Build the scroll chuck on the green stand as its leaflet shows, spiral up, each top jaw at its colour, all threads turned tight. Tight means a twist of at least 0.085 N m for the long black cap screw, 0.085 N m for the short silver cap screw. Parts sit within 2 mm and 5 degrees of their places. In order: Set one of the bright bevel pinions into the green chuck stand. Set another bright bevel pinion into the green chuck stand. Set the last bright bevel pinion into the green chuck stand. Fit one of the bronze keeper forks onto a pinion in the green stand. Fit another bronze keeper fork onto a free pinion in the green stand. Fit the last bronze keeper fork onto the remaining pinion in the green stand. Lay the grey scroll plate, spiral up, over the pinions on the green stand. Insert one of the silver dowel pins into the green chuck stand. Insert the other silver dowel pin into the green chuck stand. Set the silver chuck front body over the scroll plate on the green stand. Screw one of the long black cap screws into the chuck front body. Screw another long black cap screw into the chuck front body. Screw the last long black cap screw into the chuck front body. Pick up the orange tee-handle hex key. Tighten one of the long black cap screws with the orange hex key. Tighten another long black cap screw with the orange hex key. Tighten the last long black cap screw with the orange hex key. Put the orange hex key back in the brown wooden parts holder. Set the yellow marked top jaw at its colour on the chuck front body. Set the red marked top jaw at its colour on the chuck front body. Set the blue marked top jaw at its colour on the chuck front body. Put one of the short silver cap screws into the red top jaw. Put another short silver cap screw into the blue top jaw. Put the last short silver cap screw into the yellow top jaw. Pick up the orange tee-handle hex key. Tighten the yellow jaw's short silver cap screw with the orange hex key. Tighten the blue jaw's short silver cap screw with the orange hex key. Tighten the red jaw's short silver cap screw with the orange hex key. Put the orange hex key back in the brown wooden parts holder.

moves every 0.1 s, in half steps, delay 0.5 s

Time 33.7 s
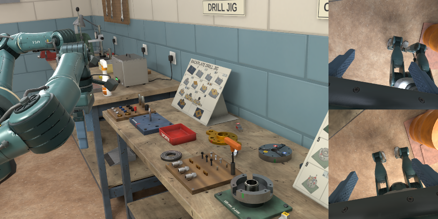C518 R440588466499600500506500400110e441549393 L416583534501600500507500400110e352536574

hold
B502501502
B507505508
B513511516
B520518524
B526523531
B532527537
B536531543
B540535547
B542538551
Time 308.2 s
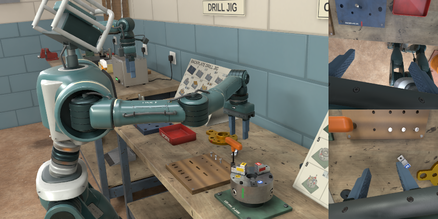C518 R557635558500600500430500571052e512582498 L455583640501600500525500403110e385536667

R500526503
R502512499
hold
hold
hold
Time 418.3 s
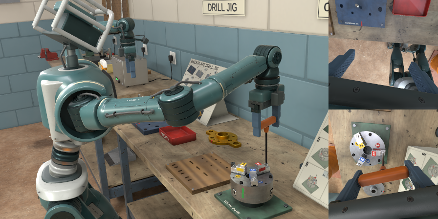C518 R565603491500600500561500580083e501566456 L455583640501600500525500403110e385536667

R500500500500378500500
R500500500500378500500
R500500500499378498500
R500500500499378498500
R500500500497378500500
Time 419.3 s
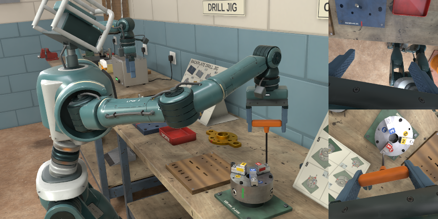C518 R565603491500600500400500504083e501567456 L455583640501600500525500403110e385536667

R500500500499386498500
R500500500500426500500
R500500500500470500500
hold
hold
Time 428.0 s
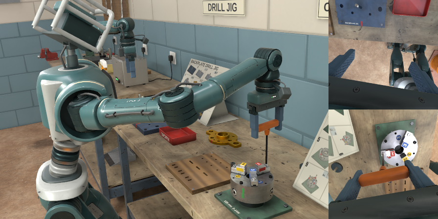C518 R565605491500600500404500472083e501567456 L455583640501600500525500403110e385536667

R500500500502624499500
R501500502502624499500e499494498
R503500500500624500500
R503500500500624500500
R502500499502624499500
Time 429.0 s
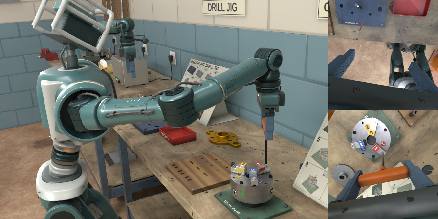C518 R565605491499600500535500594083e501567456 L455583640501600500525500403110e385536667

R500500500502624499500
R500498500500624500500
R500498500500616500500
R500496500500568500500
R500494500500516500500
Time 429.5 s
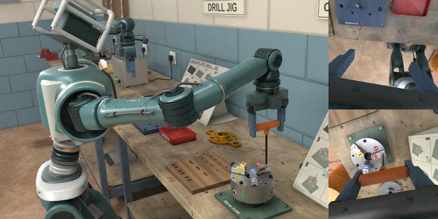C518 R565605491499600500599500511083e501566456 L455583640501600500525500403110e385536667

R500490500500492500500
R500492500500486500500
R500496500499450498500
R500498500499408498500
R500500500500384500500
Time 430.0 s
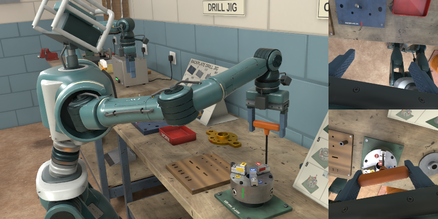C518 R565605491500600500574500432083e501565456 L455583640501600500525500403110e385536667

R500500500498380501500
R500500500497378500500
R501500502499378498500
R500500500499378498500
R500500500499378498500
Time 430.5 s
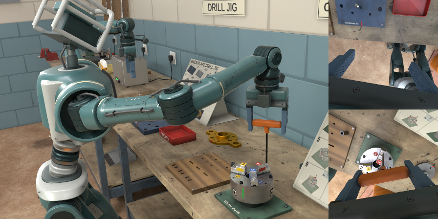C518 R565603491500600500596500473083e501565456 L455583640501600500525500403110e385536667

R500500500499378498500
R500500500500380500500
R500500500498378501500
R500500500499378498500e500494500
R500500500499378498500
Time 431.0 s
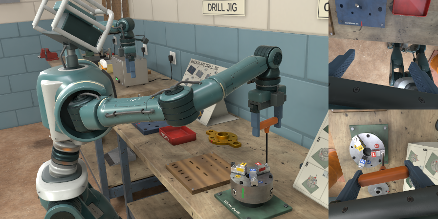C518 R565603491500600500569500573083e501566456 L455583640501600500525500403110e385536667

R500498500499378498500
R500498500500378500500
R500500500500378500500
R500500500499378498500
R498500501499378498500
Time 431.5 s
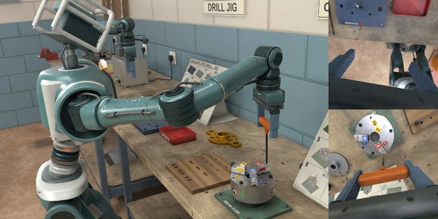C518 R565604491500600500468500595083e501566456 L455583640501600500525500403110e385536667

R500500500499378498500
R500500500497378500500
R500500500497378500500
R500500500500378500500
R500500500500378500500e500494500
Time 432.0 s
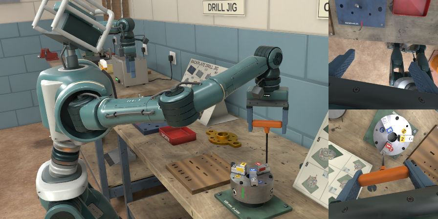C518 R565603491500600500401500515083e501567456 L455583640501600500525500403110e385536667

R500500500500386500500
R500498500499426498500
hold
hold
R500500500500500500500
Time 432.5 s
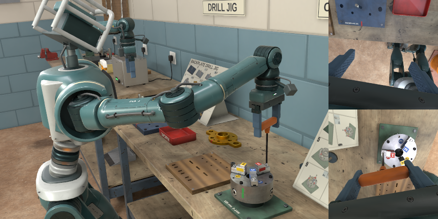C518 R565604491500600500441500419083e501567456 L455583640501600500525500403110e385536667

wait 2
R498500501
R497502500
R497508500
R500510500
R500508500
hold
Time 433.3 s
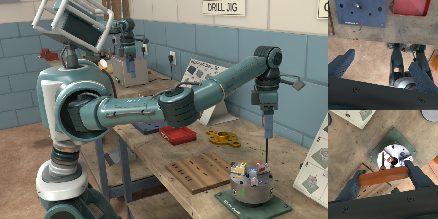C518 R565603491500600500481500402083e501567456 L455583640501600500525500403110e385536667

hold
hold
hold
R500502500
hold
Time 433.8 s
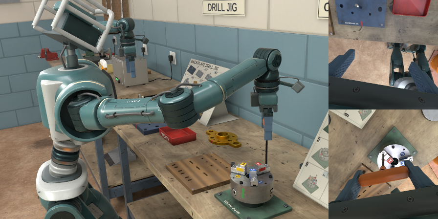C518 R565605491500600500481500402083e501567456 L455583640501600500525500403110e385536667

hold
R500502500501548502500
R500502500501598502500
R500502500501622502500
R500502500501624502500
R500502500501624502500
R500502500501624502500
R500502500501624502500
R499502498501622502500e499496498
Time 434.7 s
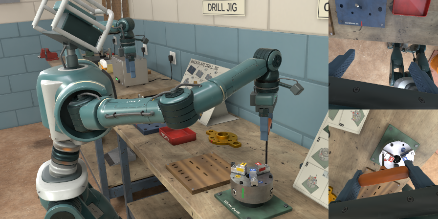C518 R565605491500600500441500419083e501567456 L455583640501600500525500403110e385536667

R499502498500622500500
R500502500500624500500
R500502500501624502500
R500502500501624502500
R500502500501624502500
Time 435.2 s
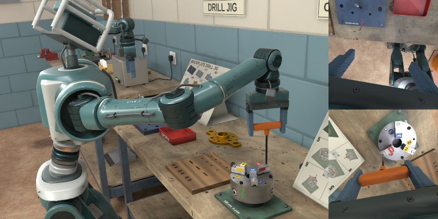C518 R565605491500600500401500516083e501567456 L455583640501600500525500403110e385536667

R500502500501624502500
R500502500501624502500e496494498
R500502500500624500500
R500502500501622502500
R500502500501624502500
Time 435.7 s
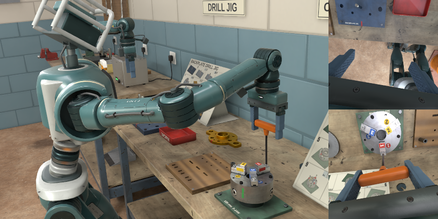C518 R565605491500600500470500595083e501567456 L455583640501600500525500403110e385536667

R500502500501624502500
R500502500501624502500
R499500498501622502500
R499500498501624502500
R500500500501624502500
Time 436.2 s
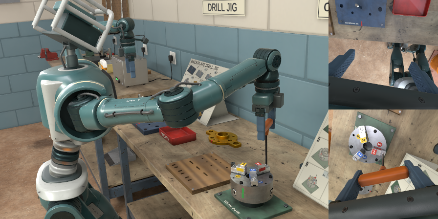C518 R565605491500600500572500570083e501567456 L455583640501600500525500403110e385536667

R500500500501614502500
R500498500501566502500e497492500
R500496500500516500500
R500492500500494500500
R500490500498486501500
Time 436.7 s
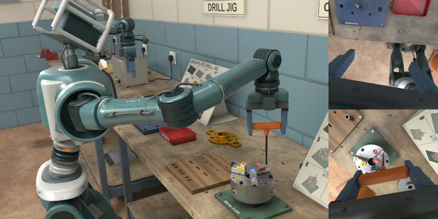C518 R565605491500600500594500467083e501567455 L455583640501600500525500403110e385536667

R500494500498450501500
R500498500499408498500
R500500500499384498500
R500500500499378498500
R500500500499378498500
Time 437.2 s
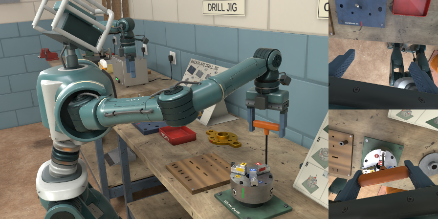C518 R565604491500600500576500435083e501565456 L455583640501600500525500403110e385536667

R500500500499378498500
R500500500497378500500
R500500500497380500500
R500500500500378500500
R500498500500378500500
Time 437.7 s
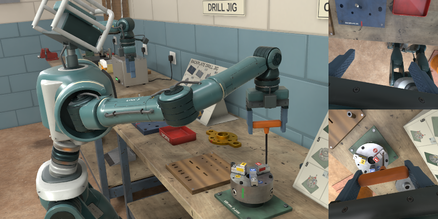C518 R565604491500600500599500517083e501566456 L455583640501600500525500403110e385536667

R500498500499378498500e500492500
R500500500499378498500
R500500500499378498500
R500500500499380498500
R500500500497380500500
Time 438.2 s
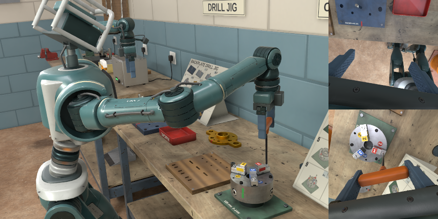C518 R565604491500600500531500595083e501567456 L455583640501600500525500403110e385536667

R500500500497378500500
R500500500498378501500
R500500500500378500500
R500500500500378500500
R500500500499376498500
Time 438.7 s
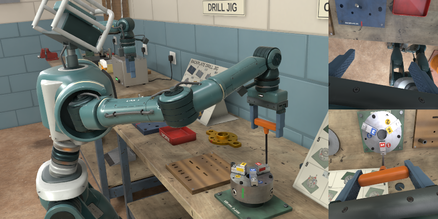C518 R565604491501600500430500572083e501566456 L455583640501600500525500403110e385536667

R500500500499378498500
R500500500499378498500
R500498500497378500500
R500498500497386500500e497496500
R500500500500426500500
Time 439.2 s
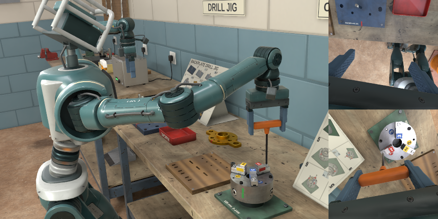C518 R565604491500600500404500471083e501567456 L455583640501600500525500403110e385536667

hold
hold
hold
hold
R498502501
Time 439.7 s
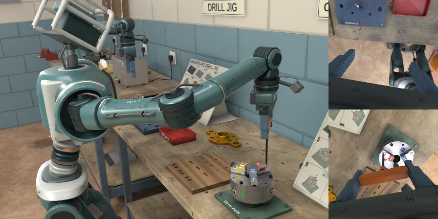C518 R565604491500600500477500403083e501567456 L455583640501600500525500403110e385536667

R500506500500498500500
R500510500
hold
hold
hold
R500502500500550500500
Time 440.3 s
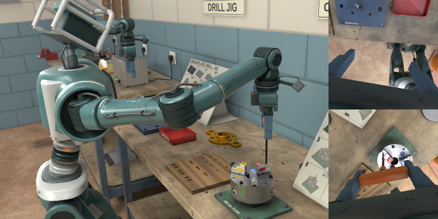C518 R565604491500600501482501402083e501567456 L455583640501600500525500403110e385536667

R500502500501600502500
R500500500501622502500
R500500500501622502500
R500500500501624502500
R500500500501624502500e496494498
R500500500501624502500
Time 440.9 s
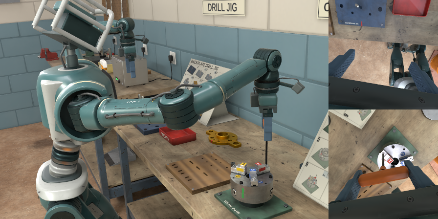C518 R565605491500600500460500408083e501568455 L455583640501600500525500403110e385536667

R500500500501624502500
R500500500501624502500
R500500500500624500500
R500500500500624500500
R499500498501624502500
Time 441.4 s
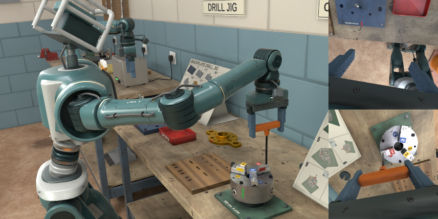C518 R565605491500600500400500494083e501567456 L455583640501600500525500403110e385536667

R499500498501624502500
R500500500500622500500
R500500500500622500500e496490498
R500500500501624502500
R500500500501626502500
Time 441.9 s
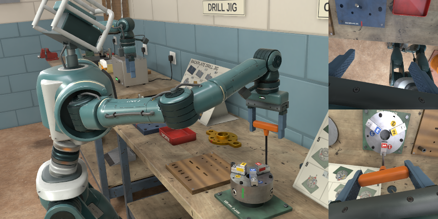C518 R565605491500600500450500587083e501567456 L455583640501600500525500403110e385536667

R500500500500624500500
R500500500500624500500
R499500498501624502500
R502500499501624502500
R500500500501624502500
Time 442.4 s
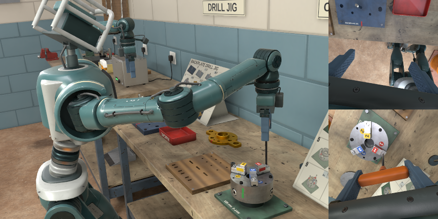C518 R565605491500600501555499584083e501566455 L455583640501600500525500403110e385536667

R500500500501624502500
R499500498500614500500
R499498498500566500500
R499494498500516500500
R500492500498494501500
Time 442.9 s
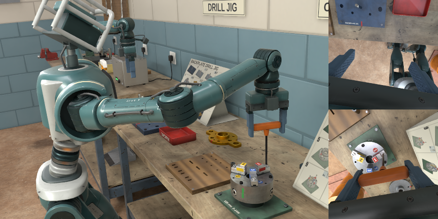C518 R565605491500600500599500488083e501567455 L455583640501600500525500403110e385536667

R500490500498488501500
R500494500500452500500
R500498500500410500500
R500500500499388498500
R500500500499384498500
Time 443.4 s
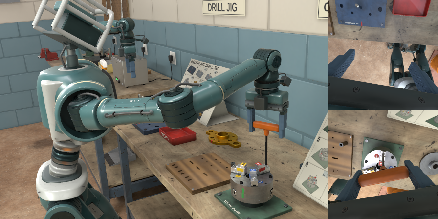C518 R565605491500600501575500434083e501566455 L455583640501600500525500403110e385536667

R500500500499384498500e500492500
R500500500499384498500
R500498500499384498500
R500500500499384498500
R500500500499384498500
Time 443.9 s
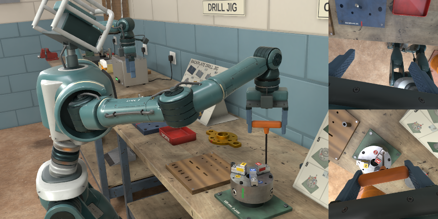C518 R565604491500600500600500492083e501567456 L455583640501600500525500403110e385536667

R500500500499382498500
R500500500497382500500
R500500500497384500500
R500500500499382498500
R500500500500382500500
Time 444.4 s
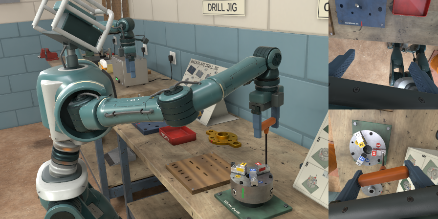C518 R565604491500600500558500582083e501566455 L455583640501600500525500403110e385536667

R500498500500384500500
R500500500499384498500
R500500500499382498500
R500500500497382500500
R500500500497384500500e497494500
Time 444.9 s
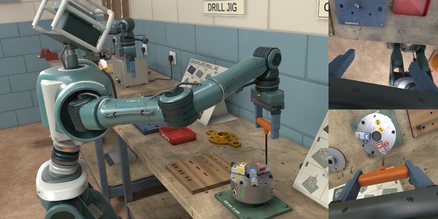C518 R565604491501600500457500590083e501567456 L455583640501600500525500403110e385536667

R500500500499390498500
R500498500500428500500
hold
hold
R500500500500500500500
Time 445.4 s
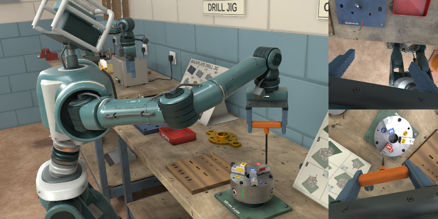C518 R565604491500600500400500509083e501567456 L455583640501600500525500403110e385536667

hold
hold
hold
R500502500
R500508500
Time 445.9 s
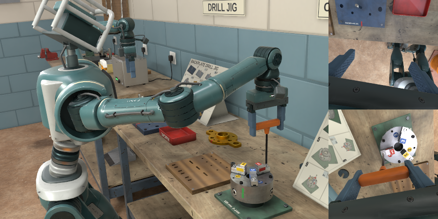C518 R565604491500600500406500467083e501567456 L455583640501600500525500403110e385536667

R500510500
R500508500
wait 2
R500500500500544500500
R500500500501590502500
R500500500501614502500
R500500500500616500500
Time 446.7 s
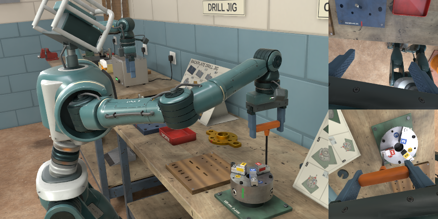C518 R565605491500600500406500467083e501567455 L455583640501600500525500403110e385536667

R498500501500616500500
R500500500501616502500
R500500500501614502500
R500500500501614502500
R500500500500616500500e495494496
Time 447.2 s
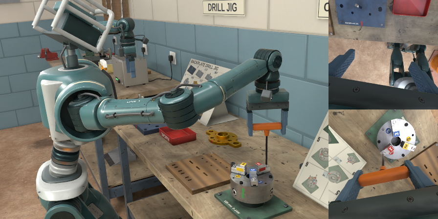C518 R565605491500600500404500528083e501567456 L455583640501600500525500403110e385536667

R500500500500616500500
R500500500501616502500
R500500500501616502500
R500500500500616500500
R500500500500616500500
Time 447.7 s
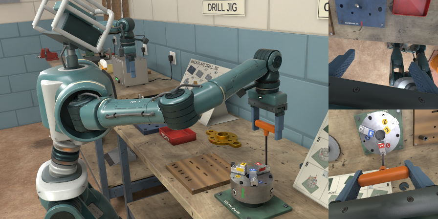C518 R565606491500600500474500597083e501567456 L455583640501600500525500403110e385536667

R499500498501616502500
R499500498501608502500
R500500500500570500500
R500500500500530500500
hold
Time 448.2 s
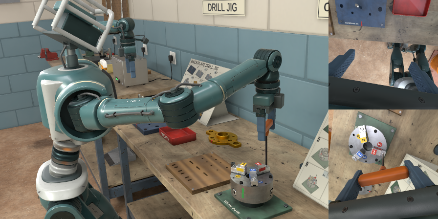C518 R565606491500600500570500571083e501567456 L455583640501600500525500403110e385536667

R500500500500504500500
hold
hold
R500500500500490500500
R499498498500480500500
